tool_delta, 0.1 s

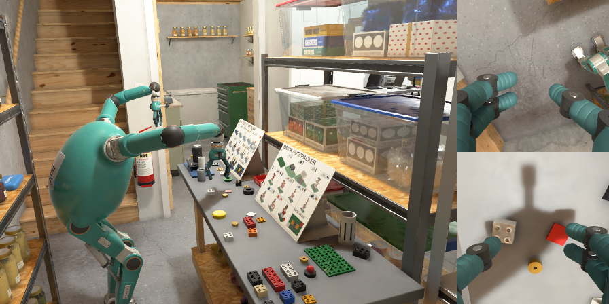R -71 597 1666, -1 100 1, 92 0 39, 63, tips 0 -41 146, 12 40 147, -12 39 147. L -477 441 2272, -1 100 0, -11 0 -99, 31, tips 0 25 145, 12 -23 147, -12 -23 147. Base. Camera 683, -1 27 96, 100 3 0

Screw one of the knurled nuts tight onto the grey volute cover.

R454498515500500514501t500500500i500500500m500501500 L500500500500500500501t500500500i500500500m500500500 B500500500
